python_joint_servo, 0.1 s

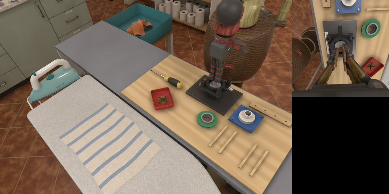R joints 3 2 33 100 0 44 108, 525 -25 128, 0 0 -100, 94 -35 0, 12. Torso joints 243. Camera 1192 33 747, -56 -35 -75, -41 90 -12
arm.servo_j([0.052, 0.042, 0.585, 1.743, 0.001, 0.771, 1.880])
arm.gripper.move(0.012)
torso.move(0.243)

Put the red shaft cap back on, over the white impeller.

arm.servo_j([0.053, 0.047, 0.589, 1.742, 0.004, 0.765, 1.877])
arm.gripper.move(0.000)
